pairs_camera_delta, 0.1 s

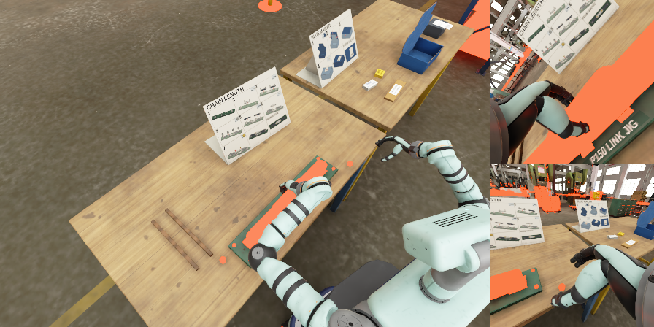R 539 -48 1104, -65 42 64, 5 -81 58, 67, tips 12 -1 104, 18 79 105, 3 79 105. L 181 127 1114, -2 59 80, 71 58 -41, 42, tips 14 -12 104, 18 -67 105, 4 -67 105. Base. Camera 1916, 0 -59 -81

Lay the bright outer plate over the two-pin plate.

R: position x=+0 y=+0 z=+0 grip=+1 thumb thumb_x=+0 thumb_y=+0 thumb_z=+0 index index_x=+0 index_y=+0 index_z=+0 middle middle_x=+0 middle_y=+0 middle_z=+0 | L: position x=+1 y=+3 z=+2 rotation rx=-0.1 ry=+0.1 rz=+0.2 grip=-15 thumb thumb_x=+2 thumb_y=-38 thumb_z=-13 index index_x=+0 index_y=+26 index_z=-7 middle middle_x=+0 middle_y=+14 middle_z=-4 | base forward=+0 left=+0 turn_left=+0.0
